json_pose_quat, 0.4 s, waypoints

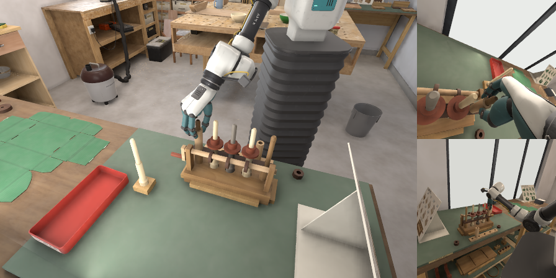R 504 -462 189, 0 0 -100, 66 -75 0, 18, tips 15 31 123, 24 65 125, 6 63 125, -10 40 60, -21 39 55. Base. Camera 1037 -431 607, -76 0 -65, -1 100 1
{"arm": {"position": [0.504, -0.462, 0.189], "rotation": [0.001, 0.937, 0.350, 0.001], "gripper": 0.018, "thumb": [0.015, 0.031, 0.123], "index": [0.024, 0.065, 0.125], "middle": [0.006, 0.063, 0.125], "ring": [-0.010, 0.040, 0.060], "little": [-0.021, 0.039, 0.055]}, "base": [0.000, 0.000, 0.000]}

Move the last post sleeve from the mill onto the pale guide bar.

{"arm": {"position": [0.504, -0.462, 0.232], "gripper": 0.003, "thumb": [0.016, 0.040, 0.121], "index": [0.023, 0.058, 0.123], "middle": [0.006, 0.059, 0.123], "ring": [-0.010, 0.041, 0.057], "little": [-0.021, 0.041, 0.052]}}
